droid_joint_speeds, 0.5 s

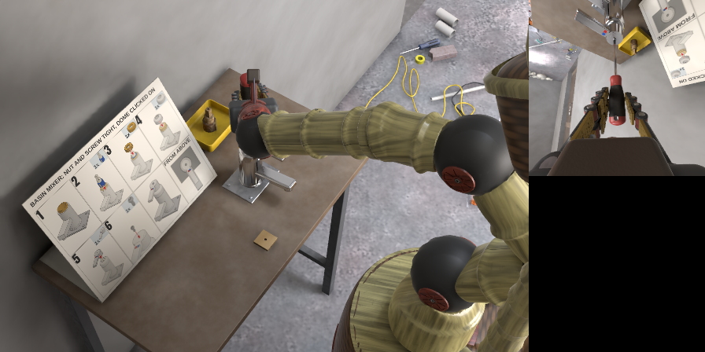R joints 19 -42 82 85 -78 40 -73, 485 -339 323, 30 -77 -56, 93 37 -1, 32. Torso joints 267. Base. Camera 171 661 1493, 16 -56 -81, -96 -27 0

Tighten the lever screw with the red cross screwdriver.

[0.00, -0.02, 0.03, -0.02, 0.02, -0.01, -0.02, 0.83, 0.000, 0.000, 0.000, 0.000]
